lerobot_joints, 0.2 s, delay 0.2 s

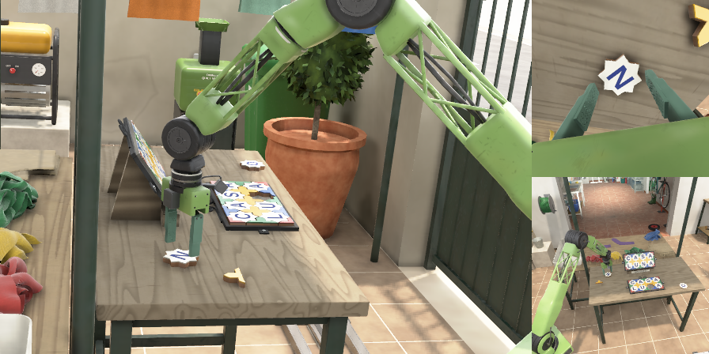R joints -16 46 95 0 40 119, 882 240 38, 0 0 -100, -98 21 0, 78. Torso joints 617. Base. Camera -202 1450 699, 56 -77 -29, -79 -61 9
{"j1.pos": -16.3, "j2.pos": 45.8, "j3.pos": 94.5, "j4.pos": -0.4, "j5.pos": 39.7, "j6.pos": 118.7, "grip.pos": 75, "t1.pos": 616.6, "forward.pos": 0.0, "left.pos": 0.0, "turn_left.pos": 0.0}

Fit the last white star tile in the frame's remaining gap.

{"j1.pos": -16.3, "j2.pos": 46.6, "j3.pos": 94.7, "j4.pos": -0.3, "j5.pos": 38.8, "j6.pos": 118.3, "grip.pos": 75, "t1.pos": 616.6, "forward.pos": -0.1, "left.pos": 0.1, "turn_left.pos": 0.0}
